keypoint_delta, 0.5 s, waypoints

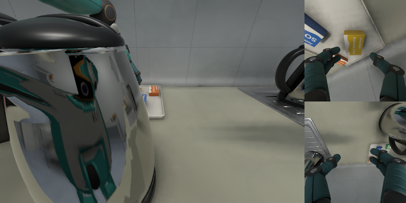R 171 -85 125, -1 95 31, -100 -1 1, 72, tips 0 -45 145, 12 44 146, -12 44 146. L -98 148 480, 17 92 35, -73 -11 67, 72, tips 0 45 146, 12 -44 146, -12 -44 146. Base. Head 0 27. Camera 216, 0 46 89, 100 0 0

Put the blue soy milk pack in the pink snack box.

R501500501505499500496499500t500500499i500501501m500500500 L500536500497500503503500497t500500500i500500500m500500500 B500500500 E499500
